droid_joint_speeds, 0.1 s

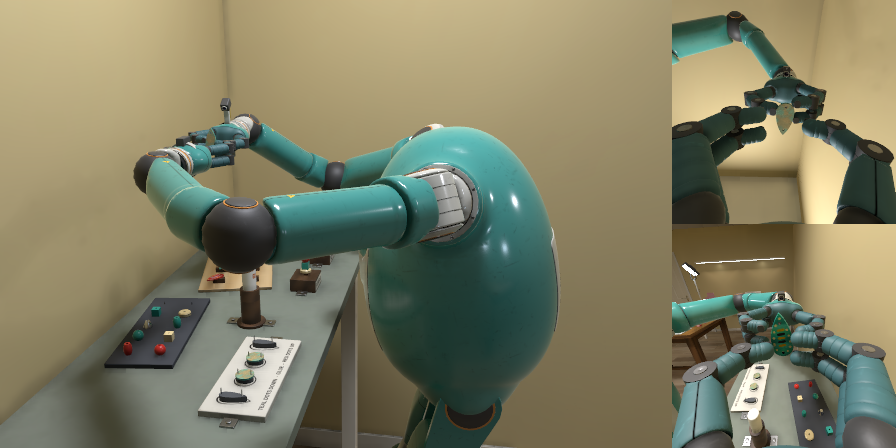R joints 60 44 -23 100 -53 51 -135, 460 2 357, -1 100 0, 100 1 1, 16, tips 0 -19 130, 12 15 130, -12 14 131. L joints 79 69 -61 103 -2 38 7, 457 25 356, 1 -100 0, 100 1 0, 35, tips 0 27 130, 12 -25 130, -12 -25 130. Torso joints 487. Base. Camera -1 1184 577, 16 -94 -30, -99 -17 -1

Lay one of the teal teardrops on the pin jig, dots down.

[0.00, 0.00, 0.00, 0.00, 0.00, 0.00, 0.00, 0.99, 0.000, 0.000, 0.000, 0.000, 0.000, 0.000, 0.000, 0.000, 0.000, 0.03, -0.02, -0.01, 0.01, -0.01, -0.04, 0.02, 0.76, 0.000, -0.015, -0.005, 0.000, 0.000, 0.000, 0.000, 0.000, 0.000, 0.000, 0.000, 0.000, 0.00]
